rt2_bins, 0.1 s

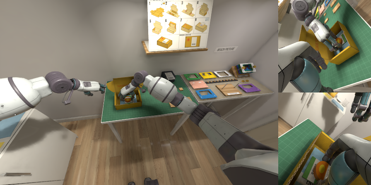R 665 12 49, 10 0 -99, -3 100 0, 54, tips 21 21 153, 29 95 154, 6 94 154. L 656 230 172, 41 10 -91, -26 96 -1, 54, tips 21 -21 153, 30 -95 155, 6 -95 155. Base. Head -9 49. Camera 167 -12 686, 65 -10 -75, -15 -99 0

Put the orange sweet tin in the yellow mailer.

0 128 128 128 128 128 128 118 128 128 128 128 128 128 128 128 128 128 128 128 128 128 128 140 128 128 128 128 128 128 128 128 128 128 128 128 128 128
